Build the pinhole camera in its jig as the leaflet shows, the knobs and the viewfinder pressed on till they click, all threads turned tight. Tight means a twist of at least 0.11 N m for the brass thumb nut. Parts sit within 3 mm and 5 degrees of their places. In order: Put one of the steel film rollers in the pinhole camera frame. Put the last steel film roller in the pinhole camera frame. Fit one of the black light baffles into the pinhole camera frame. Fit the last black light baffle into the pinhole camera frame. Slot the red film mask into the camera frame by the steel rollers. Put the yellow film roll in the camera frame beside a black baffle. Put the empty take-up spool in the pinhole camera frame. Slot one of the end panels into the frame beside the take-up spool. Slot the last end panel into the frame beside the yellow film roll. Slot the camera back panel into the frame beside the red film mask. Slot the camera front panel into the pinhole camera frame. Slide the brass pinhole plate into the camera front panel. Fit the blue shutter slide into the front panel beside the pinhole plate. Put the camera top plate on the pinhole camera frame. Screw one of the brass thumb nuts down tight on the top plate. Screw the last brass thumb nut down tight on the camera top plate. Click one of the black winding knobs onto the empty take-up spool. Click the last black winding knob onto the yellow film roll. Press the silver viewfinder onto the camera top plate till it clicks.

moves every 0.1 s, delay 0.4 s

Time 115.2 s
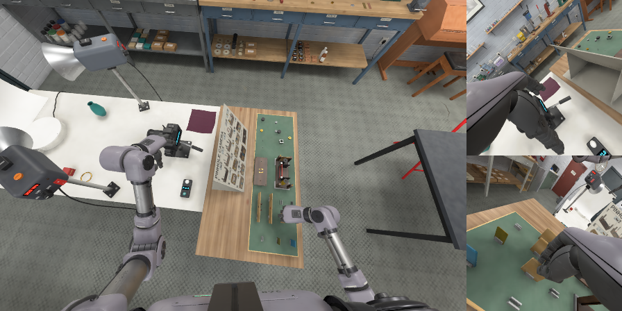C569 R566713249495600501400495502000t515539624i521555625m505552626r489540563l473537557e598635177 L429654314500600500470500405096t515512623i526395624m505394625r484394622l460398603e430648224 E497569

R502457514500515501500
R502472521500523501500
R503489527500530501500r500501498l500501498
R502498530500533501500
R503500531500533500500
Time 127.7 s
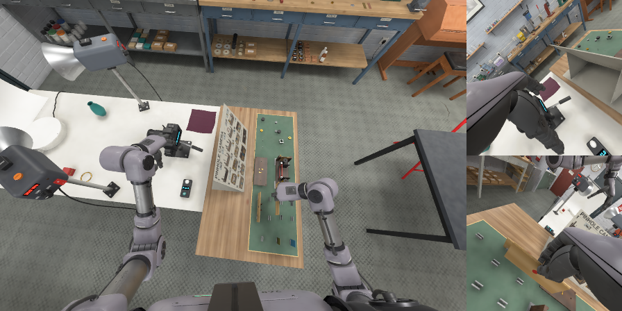C569 R556688276495600500400495502000t515540624i521555625m505553625r488542556l473539552e589645201 L429654314500600500470500404096t515512623i526395624m505394625r484394622l460398603e430648224 E497569

R513501542
R510502536
R508505526
R504508515
R502508507
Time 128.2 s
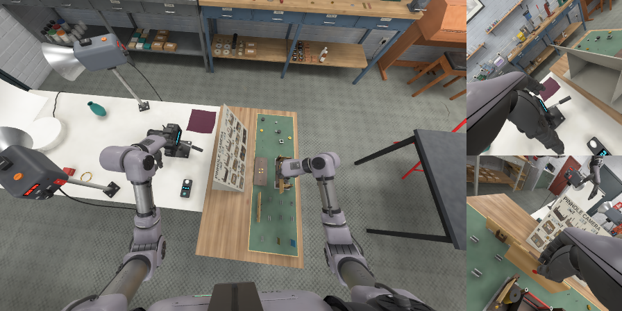C569 R564689302495600499400495502000t515540624i521555625m505553625r488543556l472540551e587645227 L429654314500600500470500404096t515512623i526395624m505394625r484394622l460398603e430648224 E497569

hold
hold
R500500500
hold
R500501499502500500500
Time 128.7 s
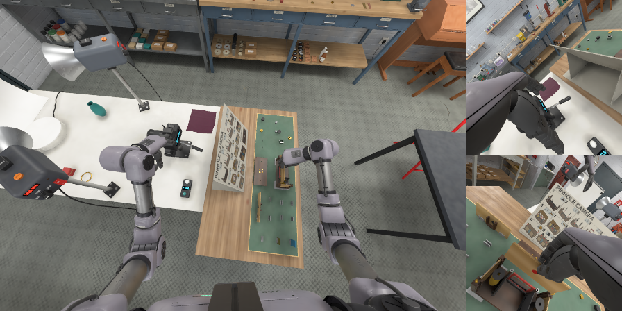C569 R567692312495600499400495502000t515540624i521555625m505553625r488543556l472540551e584644235 L429654314500600500470500405096t515512623i526395624m505394625r484394622l460398603e430648224 E497569

R501501497506500501500
R501502496507500501500
hold
hold
R500501501
R500502500
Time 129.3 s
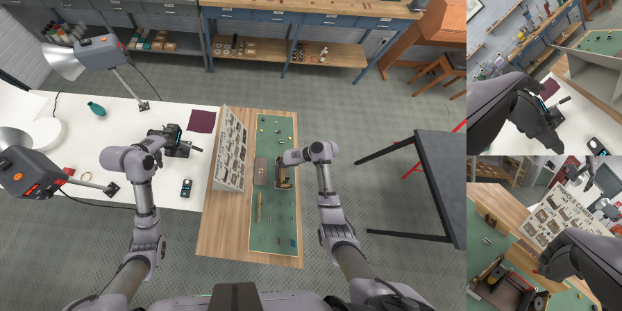C569 R567692311495600505400495502000t515540624i521555625m505553625r488543556l472540551e586644231 L429654314500600500470500405096t515512623i526395624m505394625r484394622l460398603e430648224 E497569

R500504500
R500504500
R500504500
R500504500
R500503498
